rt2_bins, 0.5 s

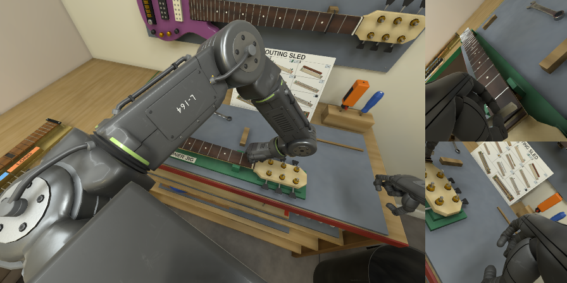R 483 -242 181, 0 1 -100, 82 57 0, 18, tips 14 18 91, 14 60 91, 6 36 62, -8 34 56, -18 32 50. L 471 93 91, 0 0 -100, 20 -98 0, 0, tips 14 -31 91, 16 -44 92, 6 -38 53, -8 -35 48, -18 -34 43. Base. Head 33 52. Camera 117 39 617, 51 34 -79, 55 -84 0

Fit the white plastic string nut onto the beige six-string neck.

0 128 128 128 128 128 128 199 128 128 128 128 128 128 128 128 128 128 128 128 128 128 128 128 128 139 128 128 44 254 128 128 128 128 128 128 128 128 128 128 128 128 128 128 128 128 128 128 128 128
